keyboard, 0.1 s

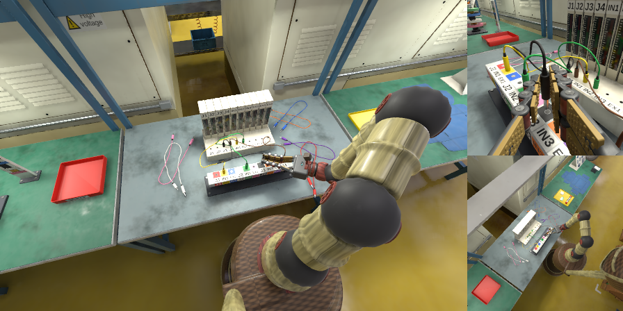R 145 742 427, -92 18 35, 35 0 94, 12. Base. Camera 923, 0 86 52, 100 0 0

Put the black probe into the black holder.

> f1 x5
